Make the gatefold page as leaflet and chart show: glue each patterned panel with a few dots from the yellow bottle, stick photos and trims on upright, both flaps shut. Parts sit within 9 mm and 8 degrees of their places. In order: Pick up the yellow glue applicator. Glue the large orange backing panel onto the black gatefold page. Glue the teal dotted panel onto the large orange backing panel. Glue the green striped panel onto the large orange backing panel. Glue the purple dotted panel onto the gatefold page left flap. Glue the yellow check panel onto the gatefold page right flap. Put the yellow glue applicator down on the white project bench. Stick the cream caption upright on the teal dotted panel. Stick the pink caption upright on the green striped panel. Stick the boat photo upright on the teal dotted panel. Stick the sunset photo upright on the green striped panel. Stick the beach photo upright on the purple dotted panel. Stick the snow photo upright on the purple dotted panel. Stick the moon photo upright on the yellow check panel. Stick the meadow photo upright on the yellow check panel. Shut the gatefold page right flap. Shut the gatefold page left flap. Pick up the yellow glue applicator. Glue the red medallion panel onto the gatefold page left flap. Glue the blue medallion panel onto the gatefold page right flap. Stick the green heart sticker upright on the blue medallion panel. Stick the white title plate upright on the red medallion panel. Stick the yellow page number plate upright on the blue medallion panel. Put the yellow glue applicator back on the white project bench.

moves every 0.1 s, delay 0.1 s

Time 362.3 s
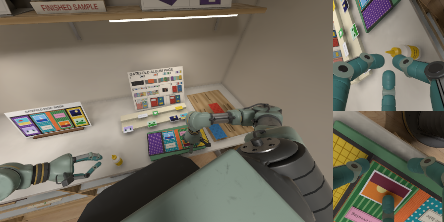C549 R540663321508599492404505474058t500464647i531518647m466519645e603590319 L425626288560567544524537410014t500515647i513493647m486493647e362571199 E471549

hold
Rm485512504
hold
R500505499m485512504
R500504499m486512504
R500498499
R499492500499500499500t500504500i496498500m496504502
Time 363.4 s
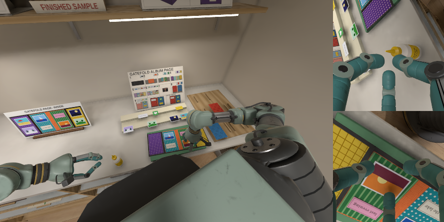C549 R537659324501600499403501474040t500472645i524513645m476515646e605588318 L426626287560567544524537410014t500515647i513493647m486493647e362570198 E471549

R490502510t500505499i494497498m507495497
R495504505t500511496i486492494m513492494
R499504501t500500501i500500501m500500501
R500504499t500506499i492496498m508496498
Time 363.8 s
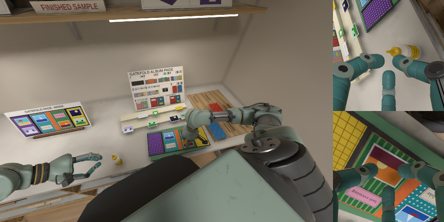C549 R534660327500600500403500474018t500481643i513508642m486508642e603590319 L426626287560567544524537410014t500515647i513493647m486493647e362570199 E471549

R501504499t500494504i509505505m492505505
R501506499t500496502
R501507499
R500506499m496502501
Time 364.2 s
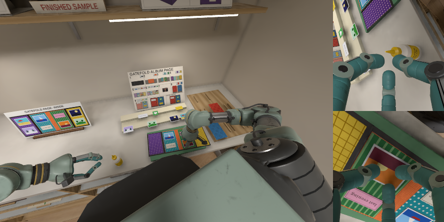C549 R534663327500600500403500474029t500477646i519511646m481511646e603591318 L426626287560567544524537410014t500515647i513493647m486493647e362570199 E471549

R500503499
hold
R498503499m498501501
R495502499
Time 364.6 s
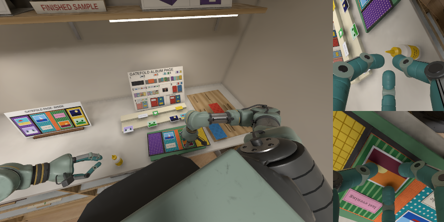C549 R534663327500600500403500474031t500476646i520511646m480512646e603592319 L426626287560567544524537410014t500515647i513493647m486493647e362570199 E471549

R493502498
R492503498i502502501
R492503498m498502501
R492503498
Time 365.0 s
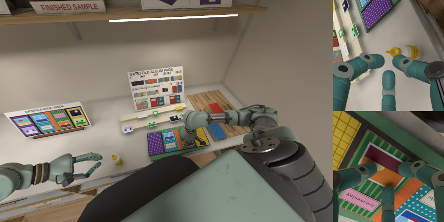C549 R532663327501600501403501474033t500474647i521511646m479511646e600593320 L425626287560567544524537410014t500515647i513493647m486493647e362571199 E471549

Ri502503501
R497502498t500502500
R498497498
R499491498t500503500m498503501
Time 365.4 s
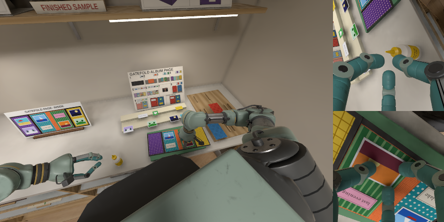C549 R530663327501600500403501474034t500473647i521512646m479512646e599594320 L425626287560567544524537410014t500515647i513493647m486493647e362571199 E471549

R500481499
R501473499i499499500m501500500
R501469499t500499500m501499500
R501471498
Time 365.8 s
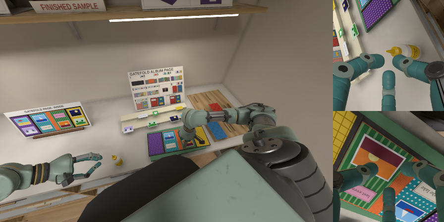C549 R530657326500600500403500474034t500476647i522513647m478514647e600590322 L426626287560567544524537410014t500515647i513493647m486493647e362570198 E471549

R501480499
hold
hold
hold
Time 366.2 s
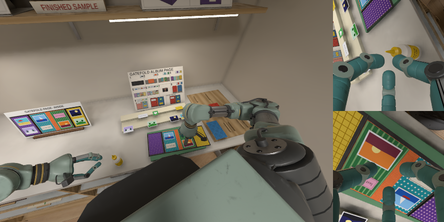C549 R530650326500600500403500474034t500475647i521513647m479513647e600587323 L426626287560567544524537410014t500515647i513493647m486493647e362570199 E471549

R502488507500500502500t500496500i503502500m497501500
R506479517499500504500t500492500i507504500m493503500
R513478536497500509500
R519487551496499514500e526478486
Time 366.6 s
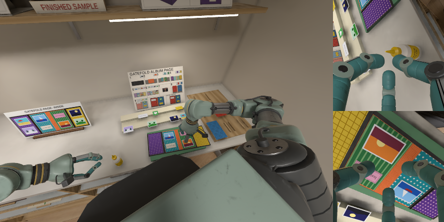C549 R532645332495600498404495474045t500469647i526516647m474515647e604582323 L426626287560567544524537410014t500515647i513493647m486493647e362570199 E471549

R523495563495499517500
R524501567495499519500
R524505568496499519500
R523508567497499518500
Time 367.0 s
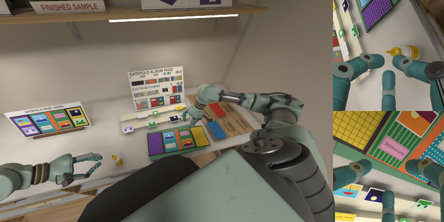C549 R539645356473596491407472475049t500467647i528517647m472516647e610577318 L425626287560567544524537410014t500515647i513493647m486493647e362570199 E471549

R521513562497499516500
R519516555497499514500
R513521538498499510500
R508522521
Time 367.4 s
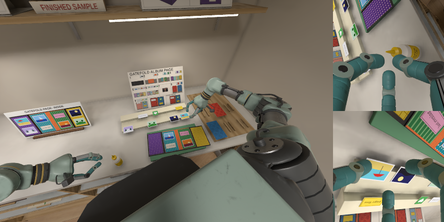C549 R546651376456589487415454476049t500467647i528517647m472516647e603584322 L425626287560567544524537410014t500515647i513493647m486493647e362570198 E471549

R503517507
hold
hold
hold
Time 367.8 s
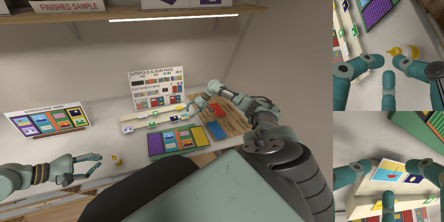C549 R546655379455588487415453475049t500467647i528517647m472516647e600587323 L426626287560567544524537410014t500515647i513493647m486493647e362570198 E471549

hold
R494505498
R488511497
R485514495
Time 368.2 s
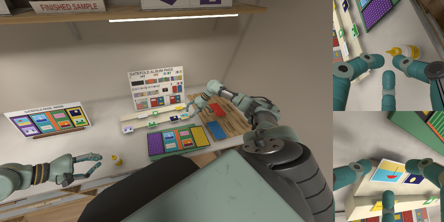C549 R545657378455588487415453475049t500467647i528517647m472516647e599589323 L425626287560567544524537410014t500515647i513493647m486493647e362570198 E471549

R486512495
R489510496
R490509496
R492507496
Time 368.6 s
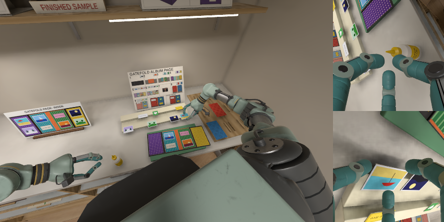C549 R540662377455588487415453475049t500467647i528517647m472516647e596592323 L426626287560567544524537410014t500515647i513493647m486493647e362570198 E471549

R493504497t500501500i499499500m502499500
Rt500505499i495497498m506497498
R499497499t500504500i497498500m504498500
Rt500503499i497498499m503498499
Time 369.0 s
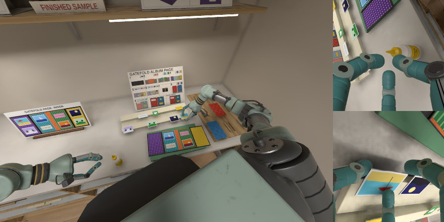C549 R539663377455589487415453475043t500469647i525515646m476514646e596593323 L426626287560567544524537410014t500515647i513493647m486493647e362570198 E471549

R502495500t500504499i496497499m504498499
R502495500t500504498i495497498m505497498
R502495500t500504499
R501495500t500503499i496498499m504498499
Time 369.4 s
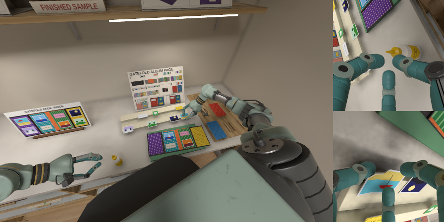C549 R539662377455588487415453475033t500474645i521512645m480512645e596592323 L426626287560567544524537410014t500515647i513493647m486493647e362570198 E471549

R501496500t500502500i498499500m502499500
R501496500t500502500i498499500m502499500
R501496500t500502500
R501496501t500503500i498499500m502499500
